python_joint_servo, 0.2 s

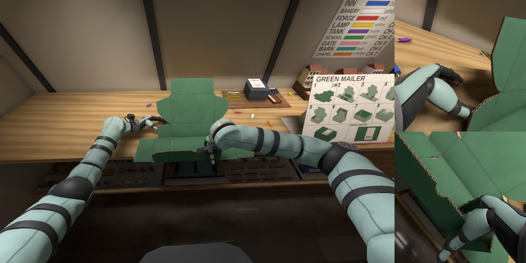R joints 65 43 -63 110 75 -98 99, 479 -76 873, -17 -1 -99, 98 15 -17, 81, tips 12 -16 99, 18 88 105, 3 90 105. L joints 51 24 -9 48 109 -67 29, 652 135 879, -14 -92 -35, -98 8 17, 57, tips 12 -4 105, 18 -74 106, 4 -74 105. Torso joints 237. Base. Head -3 39. Camera 144 -4 1363, 69 -4 -73, -5 -100 1
right.servo_j([1.139, 0.756, -1.093, 1.921, 1.312, -1.712, 1.726])
right.gripper.move(0.081)
right.move_thumb(0.012, -0.016, 0.099)
right.move_index(0.018, 0.088, 0.105)
right.move_middle(0.003, 0.090, 0.105)
left.servo_j([0.887, 0.421, -0.157, 0.841, 1.911, -1.178, 0.506])
left.gripper.move(0.057)
left.move_thumb(0.012, -0.004, 0.105)
left.move_index(0.018, -0.074, 0.106)
left.move_middle(0.004, -0.074, 0.105)
torso.move(0.237)
base.move(0.000, 0.000, 0.000)
head.move(-0.052, 0.679)

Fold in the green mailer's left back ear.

right.servo_j([1.133, 0.749, -1.095, 1.890, 1.342, -1.696, 1.696])
right.move_thumb(0.011, -0.014, 0.100)
right.move_index(0.018, 0.089, 0.104)
right.move_middle(0.005, 0.086, 0.107)
left.servo_j([0.793, 0.457, -0.170, 1.032, 1.883, -1.151, 0.605])
left.move_thumb(0.012, -0.004, 0.104)
left.move_index(0.018, -0.075, 0.106)
